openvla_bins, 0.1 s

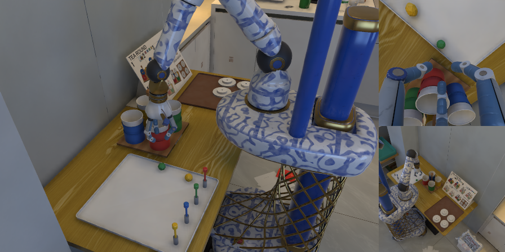R -109 33 1100, -5 82 57, -98 -14 12, 39, tips 0 -27 147, 24 14 147, -24 14 147. Base. Camera 1558, -1 -80 -60

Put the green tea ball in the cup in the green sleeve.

129 141 132 130 120 117 71 128 128 128 128 128 128 128 128 128 128 128 128
